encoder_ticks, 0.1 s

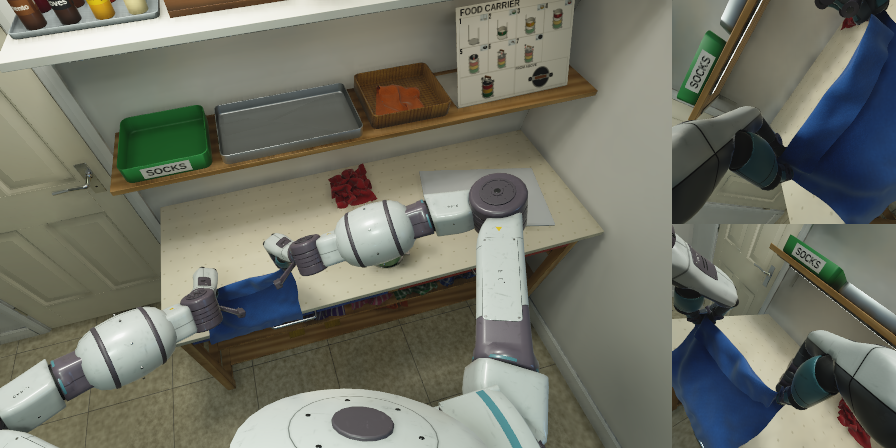R joints 110 32 -111 116 39 -55 80, 661 48 1016, 11 5 -99, 90 42 12, 0, tips 18 47 155, 27 59 153, 6 60 153. L joints 101 61 -110 124 23 -71 69, 647 292 968, 17 34 -93, -98 13 -13, 0, tips 22 -46 154, 32 -63 155, 6 -59 153. Torso joints 531. Base. Camera 49 21 2036, 56 -14 -81, -27 -96 -2
3298,2417,782,3362,2496,1423,2960,0,18,47,155,27,59,153,6,60,153,3196,2746,800,3455,2315,1242,2834,0,22,-46,154,32,-63,155,6,-59,153,531,0,0,2048

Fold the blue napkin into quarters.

3277,2415,780,3338,2451,1443,2969,1,24,81,141,29,44,146,7,53,149,3194,2742,788,3435,2289,1277,2849,0,25,-73,143,28,-43,146,6,-54,150,531,0,0,2048
